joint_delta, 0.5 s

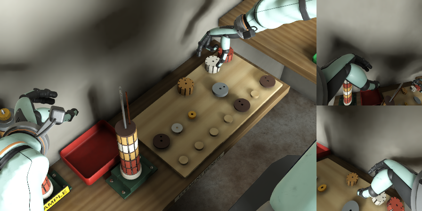R joints 42 72 -63 90 108 -20 16, 514 -296 108, -4 51 -86, 100 9 1, 34, tips 13 7 105, 13 71 106, 5 36 62. L joints 27 45 4 126 91 -85 91, 470 180 380, 8 -81 -57, -100 -9 -1, 40, tips 13 -13 104, 18 -65 105, 4 -66 105. Torso joints 267. Base. Camera 32 378 949, 44 -43 -79, -71 -70 -2

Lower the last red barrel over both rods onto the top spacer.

R438380702160771210142501t500500500i500500500m500500500 L499499500499499500499501t500501499i500500500m500500500 B500500500
